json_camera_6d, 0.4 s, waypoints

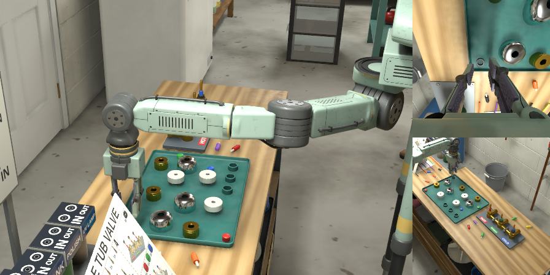R -186 161 1383, -1 88 47, 99 8 -15, 31. Camera 869, 1 -88 -47
{"arm": {"position": [-0.186, 0.161, 1.383], "rotation": [0.168, -0.466, 0.869, 0.986, 0.084, -0.146], "gripper": 0.031}}

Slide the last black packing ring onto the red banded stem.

{"arm": {"position": [-0.187, 0.169, 1.387], "rotation": [0.170, -0.462, 0.870, 0.985, 0.091, -0.144], "gripper": 0.031}}
